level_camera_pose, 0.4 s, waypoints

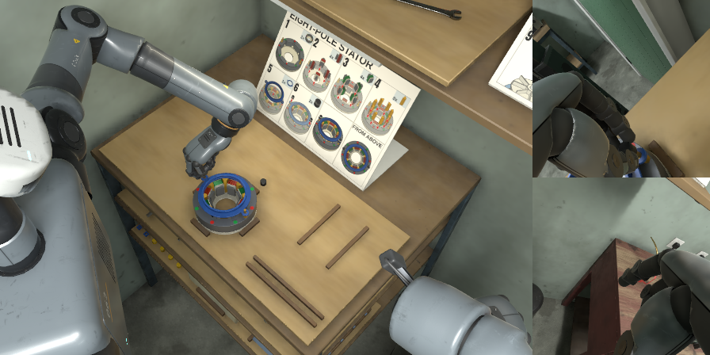R 252 705 240, 0 100 0, 95 0 31, 71, tips 17 -13 122, 29 105 124, 6 44 75, -13 40 67. L -158 1090 793, -1 100 -1, 84 1 55, 6, tips 17 -33 123, 24 -57 125, 6 -55 124, -14 -42 56. Base. Camera 1200, 0 82 57, 100 1 0
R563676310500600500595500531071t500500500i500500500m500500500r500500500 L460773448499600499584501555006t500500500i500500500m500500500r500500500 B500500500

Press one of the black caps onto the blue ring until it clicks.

Ri500501500 L460774448494600498584506554000t502485496i499509497m500507497 B500500501
